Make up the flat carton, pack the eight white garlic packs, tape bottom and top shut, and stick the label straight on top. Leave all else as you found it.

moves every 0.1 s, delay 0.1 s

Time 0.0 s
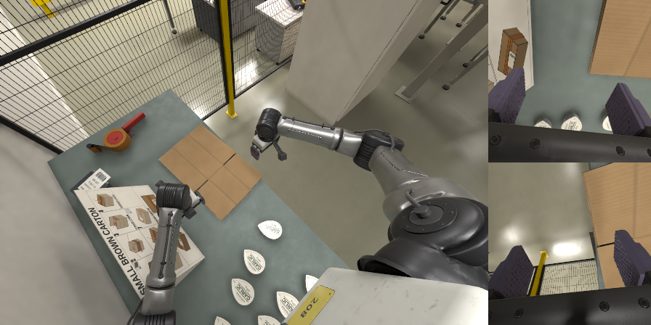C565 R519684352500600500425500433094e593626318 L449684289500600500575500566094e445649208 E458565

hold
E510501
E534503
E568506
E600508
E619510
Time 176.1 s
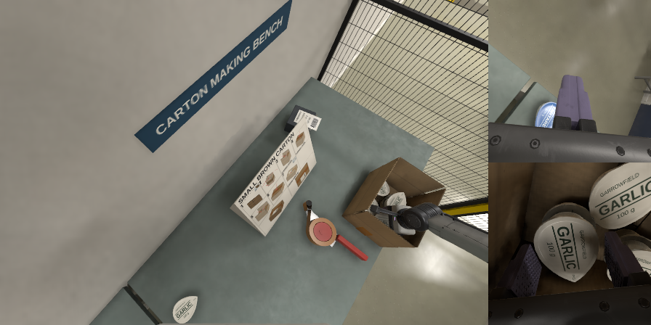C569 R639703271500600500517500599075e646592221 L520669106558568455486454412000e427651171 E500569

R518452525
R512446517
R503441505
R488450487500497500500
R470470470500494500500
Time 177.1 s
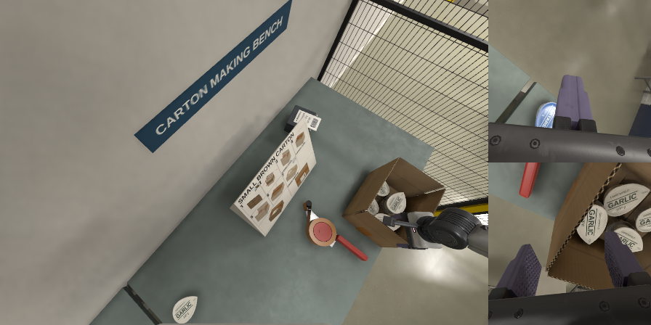C569 R622673256501600500503500600075e651566210 L520669106558568455486454412000e427651171 E500569

R453508454500492501500
R453510454499492501500
R453512455499491500500
R454514456500491500500
R454515456500492500500
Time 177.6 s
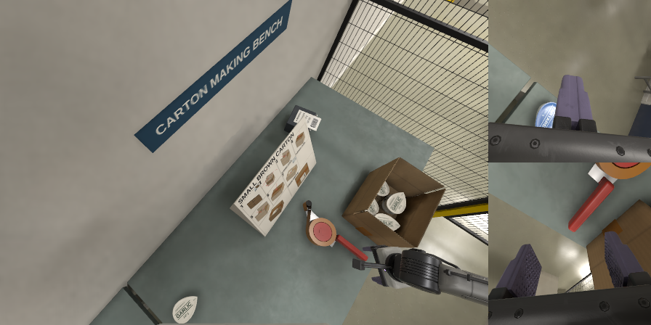C569 R598678233500600500487500599075e651572210 L520669106558568455486454412000e427651171 E500569

R454516455500492500500
R454516456500492500500e489551503
R454516456500492501500
R455516457500491500500
R455516455499491500500
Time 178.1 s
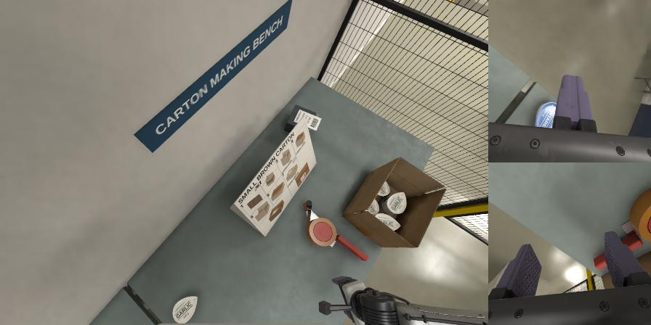C569 R572686207500600501471499596075e644602210 L521668106558568455486454412000e427651171 E500569

R454516455499492500500e471556478
R454516456500492500500e468550461
R455516456500492500500e465543452
R455516455500492500500
R455516456500492500500
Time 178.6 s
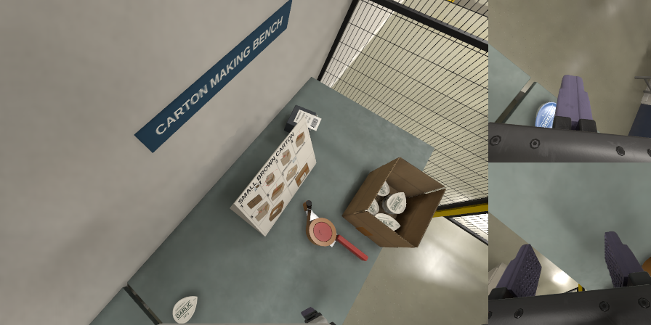C569 R550694187500600500458500591075e630623196 L520668106558568455486454412000e427651171 E500569

R454515457500491500500
R455515456500492500500e456531475
R455515455499492500500e454527477
R455516456499492500500e453523477
R455515457500492500500e452519476
